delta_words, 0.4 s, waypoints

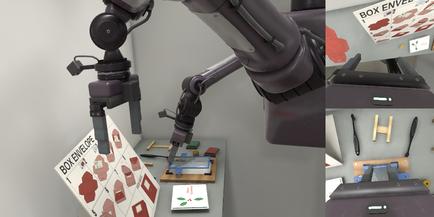R -1 458 1138, -38 92 8, 20 0 98, 39. L -99 200 624, 1 100 0, 43 0 90, 110. Base. Camera 511, -2 23 97, 100 8 0

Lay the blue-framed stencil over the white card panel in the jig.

R right 1 down 7 near 1 cw 1 tipleft 1 close 7 L right 0 B500500500
